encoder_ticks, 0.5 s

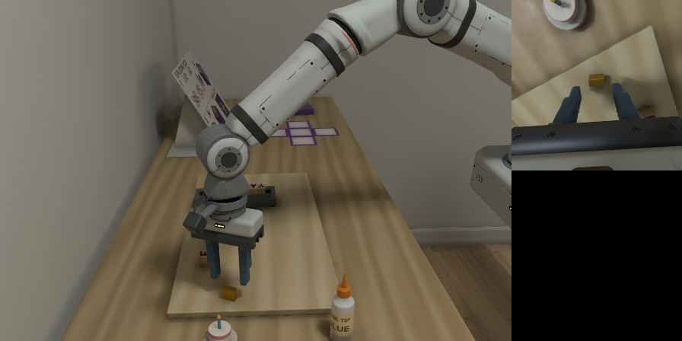R joints -19 59 69 0 52 -49, 700 221 63, -1 0 -100, 93 -37 -1, 44. Torso joints 543. Base. Camera 644 884 543, 1 -92 -40, -100 0 -2
1832,2724,2829,2050,2642,1487,44,543,0,0,2048

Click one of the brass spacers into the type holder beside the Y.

1833,2738,2827,2050,2631,1487,44,543,0,0,2048
